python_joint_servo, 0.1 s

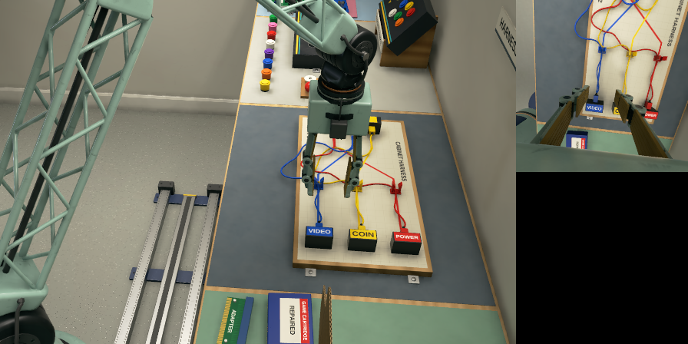R joints 50 26 107 0 47 -50, 483 -535 135, 0 0 -100, 0 -100 0, 67. Torso joints 17. Base. Camera -481 -446 978, 76 5 -65, 8 -100 1
arm.servo_j([0.868, 0.453, 1.865, -0.001, 0.820, -0.867])
arm.gripper.move(0.067)
torso.move(0.017)
base.move(0.000, 0.000, 0.000)

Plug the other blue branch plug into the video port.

arm.servo_j([0.845, 0.487, 1.748, -0.001, 0.902, -0.844])
arm.gripper.move(0.107)
